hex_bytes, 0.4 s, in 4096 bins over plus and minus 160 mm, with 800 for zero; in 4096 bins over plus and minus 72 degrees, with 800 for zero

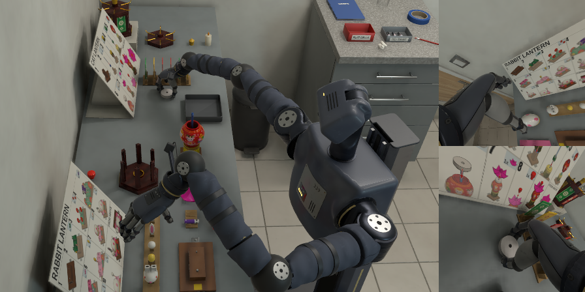R -141 1412 1847, 0 100 0, -83 0 56, 47, tips 15 15 125, 24 77 126, 6 76 126, -10 40 66, -22 39 59. L -120 1087 866, 0 100 0, 94 0 35, 96, tips 15 12 123, 21 -106 124, 4 -106 125, -13 -107 122, -28 -104 102. Base. Camera 1429, 4 68 73, 100 -6 0

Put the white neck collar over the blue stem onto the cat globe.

800800800800800800AE67FF83C7F58027E67F57FF7E17F6800800800800800800800800800800800800000800800800800800800800800800800800800800800800800800800
